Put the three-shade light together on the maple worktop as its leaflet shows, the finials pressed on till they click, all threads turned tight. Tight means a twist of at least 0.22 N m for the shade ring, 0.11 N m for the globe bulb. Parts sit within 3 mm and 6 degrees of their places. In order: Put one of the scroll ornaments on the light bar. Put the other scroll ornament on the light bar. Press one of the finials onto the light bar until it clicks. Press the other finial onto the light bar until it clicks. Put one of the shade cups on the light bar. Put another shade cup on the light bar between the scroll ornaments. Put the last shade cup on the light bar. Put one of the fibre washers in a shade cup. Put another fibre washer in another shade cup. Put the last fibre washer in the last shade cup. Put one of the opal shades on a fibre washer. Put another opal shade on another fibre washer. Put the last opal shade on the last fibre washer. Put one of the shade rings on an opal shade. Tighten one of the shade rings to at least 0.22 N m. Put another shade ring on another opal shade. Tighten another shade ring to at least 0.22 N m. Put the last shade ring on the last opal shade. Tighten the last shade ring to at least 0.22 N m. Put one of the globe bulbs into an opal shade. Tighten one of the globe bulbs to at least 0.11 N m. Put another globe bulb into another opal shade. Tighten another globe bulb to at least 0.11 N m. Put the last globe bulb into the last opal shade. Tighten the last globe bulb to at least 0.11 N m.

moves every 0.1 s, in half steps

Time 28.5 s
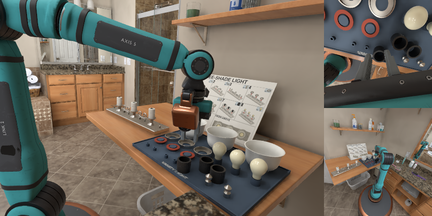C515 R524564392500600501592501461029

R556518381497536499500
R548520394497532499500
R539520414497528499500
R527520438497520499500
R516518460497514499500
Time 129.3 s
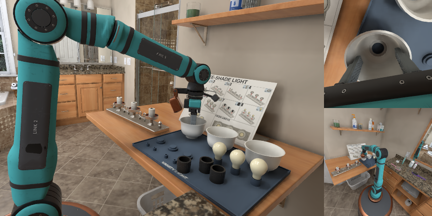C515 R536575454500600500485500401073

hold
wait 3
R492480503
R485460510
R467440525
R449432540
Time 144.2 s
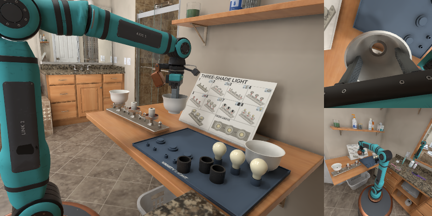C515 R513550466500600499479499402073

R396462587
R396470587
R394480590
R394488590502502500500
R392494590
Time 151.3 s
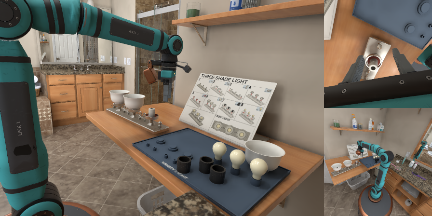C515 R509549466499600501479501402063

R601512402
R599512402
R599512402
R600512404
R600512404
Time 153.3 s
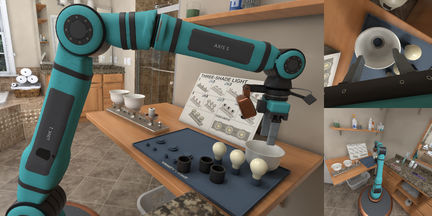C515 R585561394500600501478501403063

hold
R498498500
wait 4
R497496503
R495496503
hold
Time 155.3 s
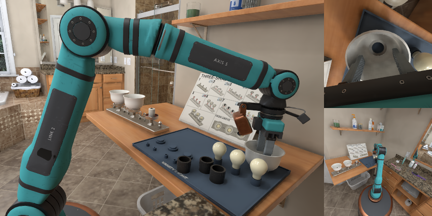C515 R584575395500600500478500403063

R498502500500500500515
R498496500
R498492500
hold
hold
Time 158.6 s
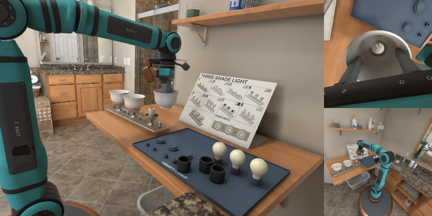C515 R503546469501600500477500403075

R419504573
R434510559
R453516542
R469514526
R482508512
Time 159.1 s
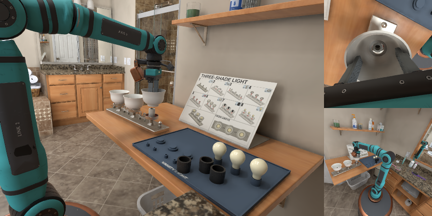C515 R490549481501600500477500403075

hold
hold
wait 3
R500498498
R501498496
hold
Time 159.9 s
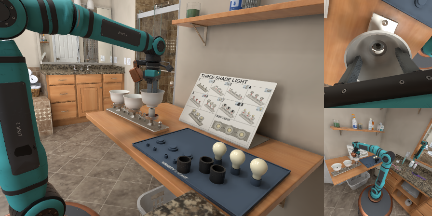C515 R489549481500600500477500403075

hold
hold
R498508499
R498518499
R498522499
R500518498500500500500
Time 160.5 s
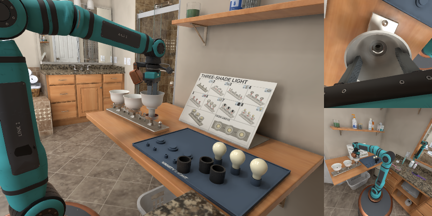C515 R489552481500600500477500403075

hold
hold
hold
hold
R498514499
R498528499
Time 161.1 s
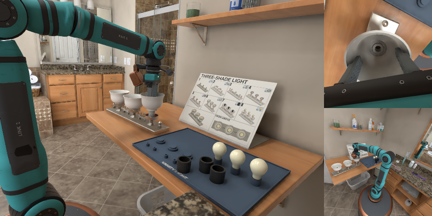C515 R489554481500600500477500403075

R498540499
R500536498
R499530496
R500520498
hold
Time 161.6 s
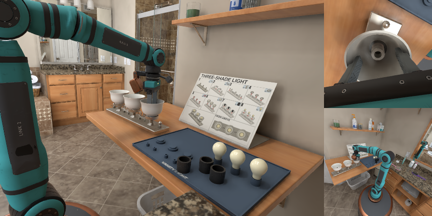C515 R489562481500600500477500403075

R498502499
hold
hold
R498498499500500500490
R498498499500500500490
R498498499500500500490
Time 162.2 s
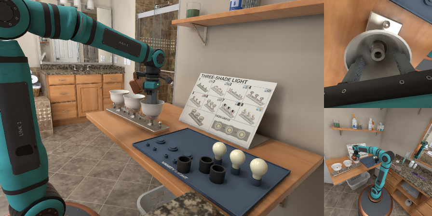C515 R489563481500600500477500403064

hold
R500488498
R500468498
R499442496
R499416496
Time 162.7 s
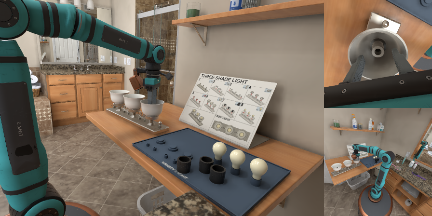C515 R489557481500600500477500403061

R503412489
R509424477500502500500
R520450456500504500500
R533478430500506500500
R545498408500506500492
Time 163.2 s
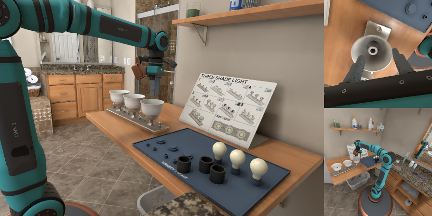C515 R493545473500600500474500403058

R554512391500508500500
R559518381500508500500
R560520375498510499500
R563520375498510499500
R561520374497510499500
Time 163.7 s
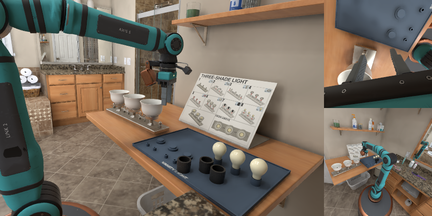C515 R506549447499600501468500405053

R562522374499510498500
R563520375499510498500
R562520376497510499500
R562522376497510499500
R562522374497510499500
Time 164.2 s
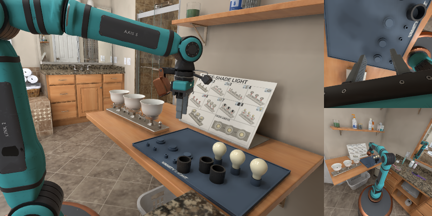C515 R520554421499600501461501408053

R561522375497510499500
R562522376497508499500
R561522376497508499500
R562522377497510499500
R560524379497510499500
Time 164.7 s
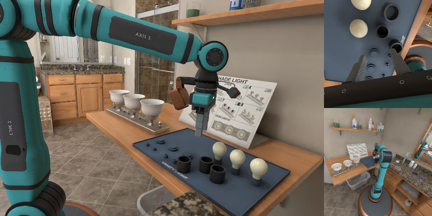C515 R534559394500600501455500411053

R555528390497508499500
R547534407499506498500
R535532429499506498500
R522528452
R511520474
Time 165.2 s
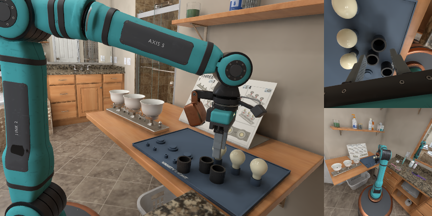C515 R542566377500600501451501413053

hold
R501502497
hold
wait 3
R497498502
R497498504
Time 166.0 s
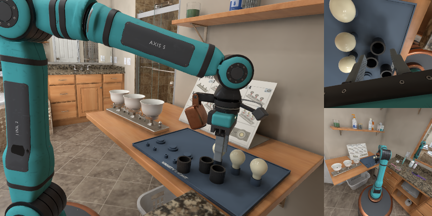C515 R543567376500600500451500413053

hold
hold
hold
R498514501
R498532501
R498550501
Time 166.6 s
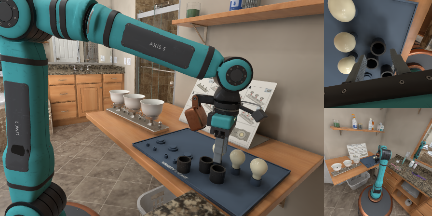C515 R543569377500600500451500413053

R498556501
R498552501
R498546501
R497532499
R497522499
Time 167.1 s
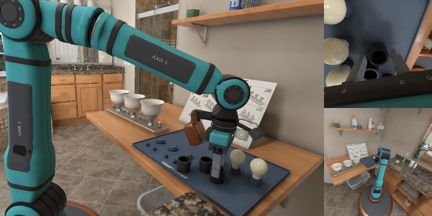C515 R543580377500600500451500413053

hold
hold
hold
R498498501500500500460
R498498501500500500460
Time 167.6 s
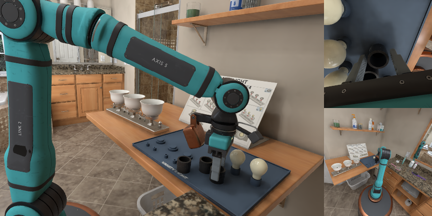C515 R543582377500600500451500413045

R498498501500500500460
R498498501500500500490
R498498501500500500490
R498498501500500500490
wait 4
R498478501
R497454502
R496422505
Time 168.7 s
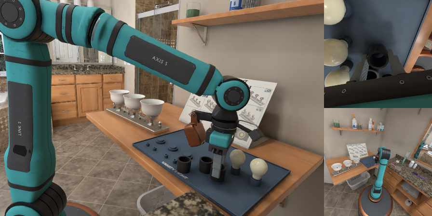C515 R543579377500600500451500413042

R491400509500498500500
R483390523500494500500
R472392541500488500500
R456408565500482500500
R441426587500476500500
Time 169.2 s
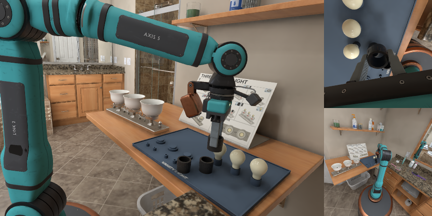C515 R539557383500600500456500410042

R431446600500472500500
R427456608500470500500
R427464610500468500500
R426466612503468501500
R425468611502468501500
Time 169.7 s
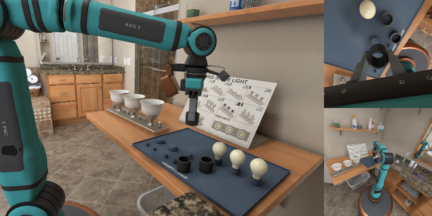C515 R524548406500600499477499403042

R425466610502468501500
R425468611502468500500
R426468611502468500500
R425468611502470500500
R426468611502470502500
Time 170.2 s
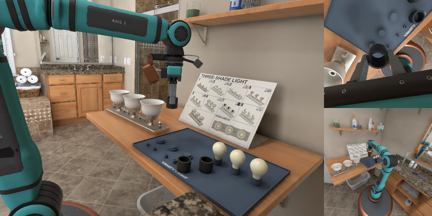C515 R508541430501600500501500400042

R425466611502468502500
R426468612502468502500
R424468611502468502500
R424470612502468500500
R425478611502468500500
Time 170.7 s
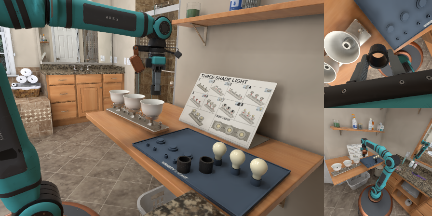C515 R492534454500600500524499403042

R424484613502468500500
R424492613501468502500
R423496615501468503500
R423500615501466503500
R424498615502466501500
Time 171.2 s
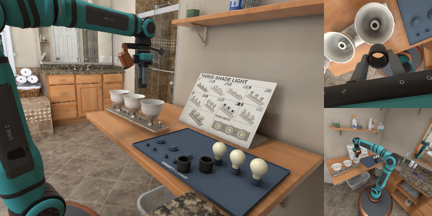C515 R476532478500600499547499412042

R424500614502468501500
R424500615502468501500
R424500615502468501500
R423500615502466501500
R424500613502468501500
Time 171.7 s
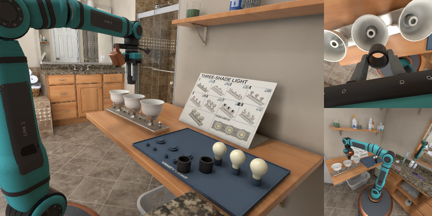C515 R460532503500600499567499426042

R424500615501468501500
R424504614501468501500
R426510612501468501500
R431524602501470502500
R441538587501474502500
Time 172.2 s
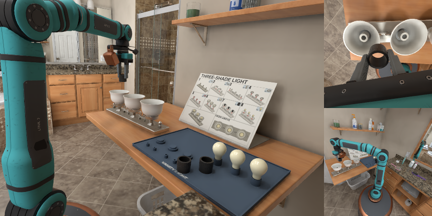C515 R444534527500600499582499443042

R458554563501482502500
R473562540503488501500
R487556517
R494542506
hold
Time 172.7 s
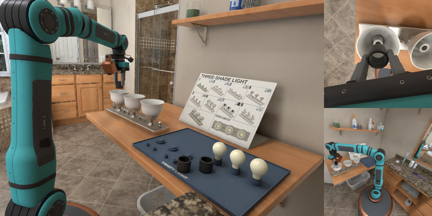C515 R438546536500600500587500451042

R497508499
hold
hold
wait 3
R500496496
hold
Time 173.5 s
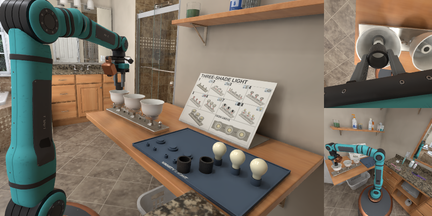C515 R438547537500600500587500451042

hold
hold
hold
R498514497
R498530497
R498542497
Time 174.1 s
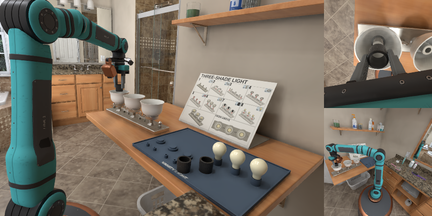C515 R438550536500600500587500451042

R499544498
R499540498
R499534498
R498526497
R498516497
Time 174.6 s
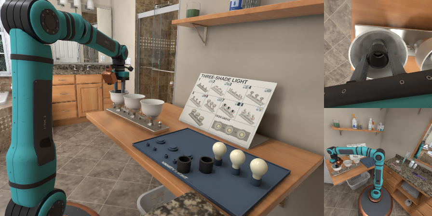C515 R438558536500600500587500451042

R498508497
hold
hold
hold
R499510498
R499522498
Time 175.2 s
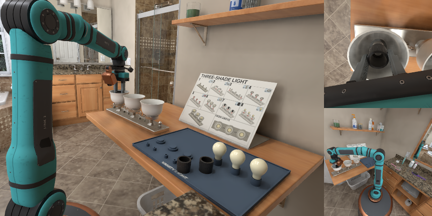C515 R438560536500600500587500451042

R499530498
R499528498
R501522497
R499516498500506500500
R499508498500536500500
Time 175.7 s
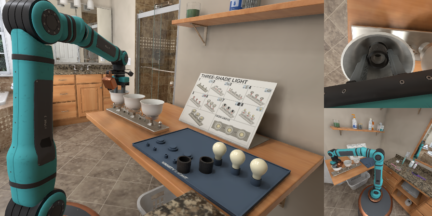C515 R438566536500600500587500450042

R499502498500570500500
R499502498500606500500
R500502497500626500500
R500502497500636500500
R499502497500638500500
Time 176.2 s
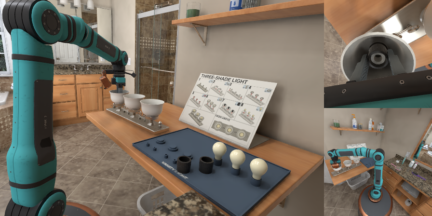C515 R438566536500600500531500405042

R499502497500640500500
R498502498500640500500
R500502498500640500500
R499502498500640500500
R499502498500640500500
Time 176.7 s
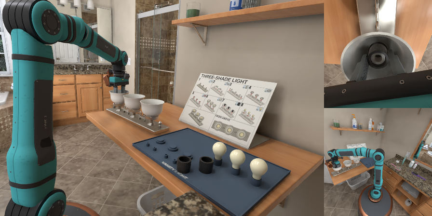C515 R438566536500600500433500425042

R500502497500640500500
R500502497500640500500
R499502497500640500500
R498502498500640500500
R500502498500640500500
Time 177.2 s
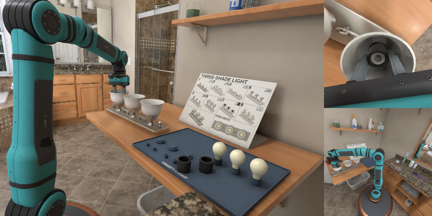C515 R438566536500600500402500520042

R500502498500640500500
R499502498500640500500
R499502498500640500500
R500502497500640500500
R499502497500640500500
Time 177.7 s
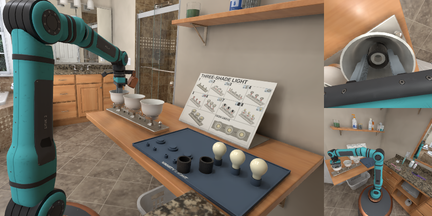C515 R438566536500600500469500595042

R499502497500640500500
R500502498500640500500
R500502498500640500500
R499502498500640500500
R499502498500640500500
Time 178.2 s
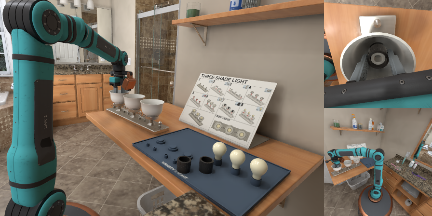C515 R438566536500600500567500575042

R500502497500640500500
R500502497500632500500
R499502497500592500500
R498502498500548500500
hold
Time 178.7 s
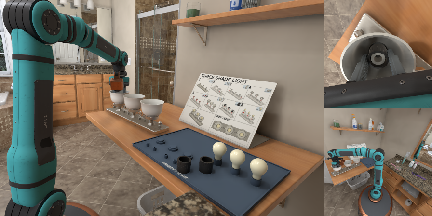C515 R438566536500600500600500503042

hold
hold
R500502496500466500510
R500502496500428500508
R498500498500392500500
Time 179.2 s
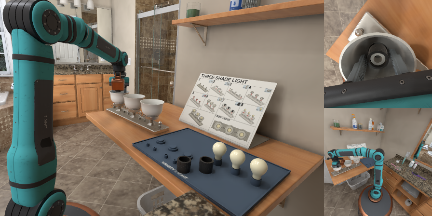C515 R438567536500600500598500519050

R498496498500376498500
R498496499501366498500
R499496497501362498500
R499498499500362500500
R499498498500362500500
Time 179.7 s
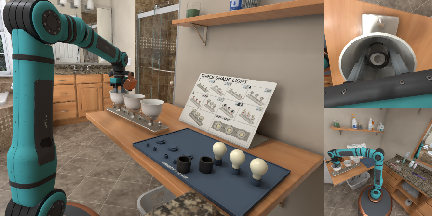C515 R438567536500600500538500592050

R499498498500362500500
R499496496500362500500
R498496496502362500500
R499496498502362500500
R498498499502362501500
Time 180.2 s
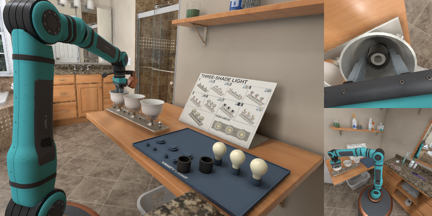C515 R438567536500600500440500580050

R498498499500362500500
R499498498500362500500
R498496496500362500500
R499496496500362500500
R500496498500360500500
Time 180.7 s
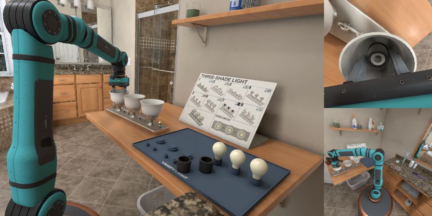C515 R438567536500600500401500488050

R500498498500360500500
R499498497500362500500
R499498497500362500500
R499496499500362500500
R499498498500362500500
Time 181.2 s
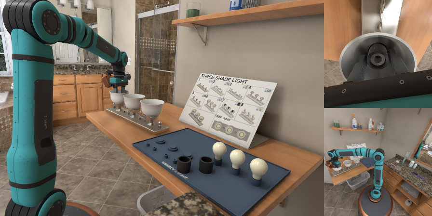C515 R438567536501600500461500408050

R499498498500362500500
R500498498498362500500
R498496498498362500500
R499496498500362500500
R499496497500370500500
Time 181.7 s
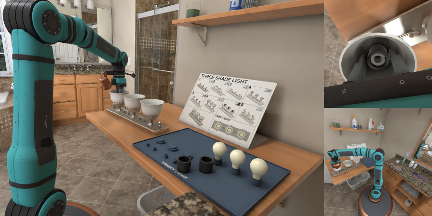C515 R438567536500600500560500420050

R500498497500410500500
R499498499500462500483
R499498498500522500500
R499498498500566500500
R499498498500602500500
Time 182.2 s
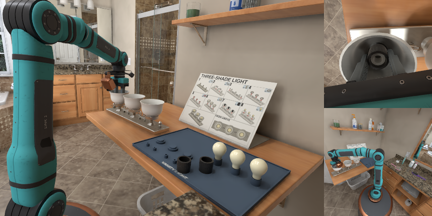C515 R438567536500600500577500436042

R499498498500624500500
R500498497500634500500
R499498497500638500500
R499498497500638500500
R498498498500638500500
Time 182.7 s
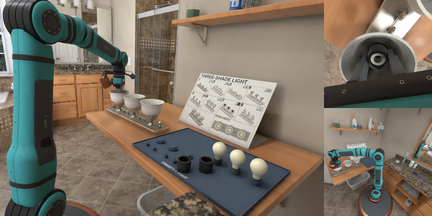C515 R438567536500600500489500401042

R500498498500638500500
R499498498500638500500
R499498498500638500500
R500498497500638500500
R500498497500638500500
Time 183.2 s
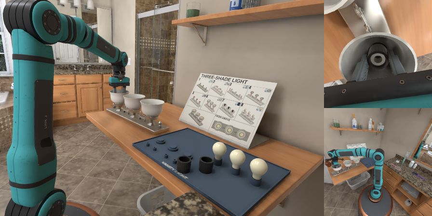C515 R438567536500600500409500459042

R499498497500640500500
R498498498500640500500
R500498498500638500500
R500498498500638500500
R499498498500638500500
